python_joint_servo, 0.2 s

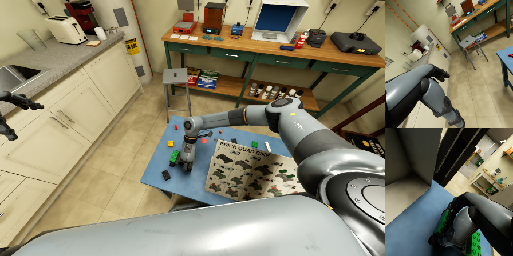R joints 64 36 -99 76 -62 65 62, 375 -32 52, 1 -1 -100, -92 40 -2, 58, tips 17 8 124, 27 82 124, 6 82 124, -14 42 56. L joints -5 55 39 128 65 -98 12, 433 472 413, 1 0 -100, -100 0 -1, 96, tips 17 13 122, 29 -106 123, 6 -107 125, -18 -107 121. Torso joints 734. Base. Head -7 55. Camera 121 -9 719, 58 -7 -81, -13 -99 0
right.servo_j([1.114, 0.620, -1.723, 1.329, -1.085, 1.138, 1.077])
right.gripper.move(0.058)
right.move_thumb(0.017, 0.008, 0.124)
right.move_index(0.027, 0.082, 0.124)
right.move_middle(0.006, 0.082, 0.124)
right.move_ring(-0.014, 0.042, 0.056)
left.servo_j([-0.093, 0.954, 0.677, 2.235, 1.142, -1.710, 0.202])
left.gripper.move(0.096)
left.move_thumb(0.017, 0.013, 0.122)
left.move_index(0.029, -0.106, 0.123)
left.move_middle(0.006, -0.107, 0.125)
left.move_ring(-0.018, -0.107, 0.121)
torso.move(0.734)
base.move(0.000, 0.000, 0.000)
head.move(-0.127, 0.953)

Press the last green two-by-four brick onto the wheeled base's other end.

right.servo_j([1.118, 0.627, -1.723, 1.342, -1.087, 1.139, 1.083])
right.move_thumb(0.017, 0.007, 0.124)
right.move_index(0.027, 0.083, 0.124)
right.move_middle(0.006, 0.083, 0.124)
right.move_ring(-0.013, 0.042, 0.057)
left.servo_j([-0.093, 0.954, 0.681, 2.236, 1.144, -1.712, 0.202])
